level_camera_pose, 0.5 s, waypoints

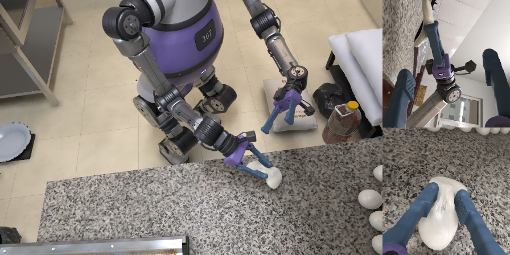R 139 869 402, 77 51 -38, -45 1 -89, 24. L 191 831 536, -46 -2 -89, 50 -83 -25, 97. Camera 960, -8 83 54, 100 9 0
R535717350577551462455501411024 L548708384454498411550417475097

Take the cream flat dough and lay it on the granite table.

R530705358587548492491501400023 L545708379
